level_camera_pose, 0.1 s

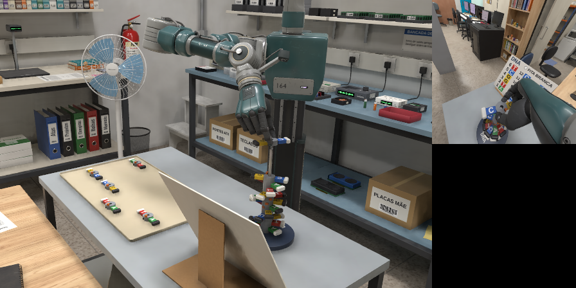R 140 333 1002, 40 91 -13, -29 -1 -96, 13, tips 15 28 125, 15 66 125, 6 45 63, -11 43 57, -22 41 52. Base. Camera 1457, 1 33 94, 100 -2 0
R535583501540591487471499404013t500500500i500500500m500500500r500500500l500500500 B500500500

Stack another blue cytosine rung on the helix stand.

R535585501540591487471499404000t501514497i502487496
